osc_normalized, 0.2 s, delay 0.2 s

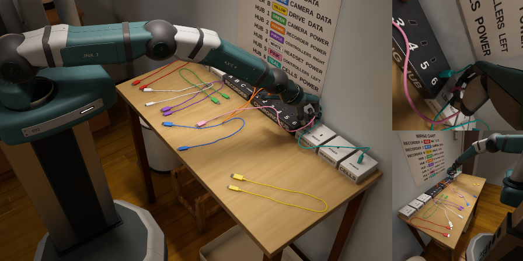R 372 727 51, 42 7 -91, -10 99 3, 1, tips 16 35 106, 19 58 109, 6 45 62. Base. Camera 960 -45 897, -63 37 -68, 54 84 -5

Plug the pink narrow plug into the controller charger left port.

[0.002, -0.003, -0.023, 0.000, 0.000, 0.000, 1.00, 0.000, 0.000, 0.000, 0.000, 0.000, 0.000, 0.000, 0.000, 0.000, 0.000, 0.000, 0.000]
